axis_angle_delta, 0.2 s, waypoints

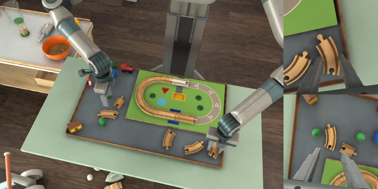R 570 -297 168, 0 0 -100, -100 -6 0, 52. L 654 239 34, 0 0 -100, 7 100 0, 40. Base. Camera 1173 9 1203, -53 -12 -84, -22 98 -1

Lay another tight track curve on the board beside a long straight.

right position: 0.0 0.0 0.0
left position: -6.4 -3.5 3.4; rotation: -0.01 0.01 -1.00 30.8; gripper: 3.0
base: 0.0 0.0 0.0
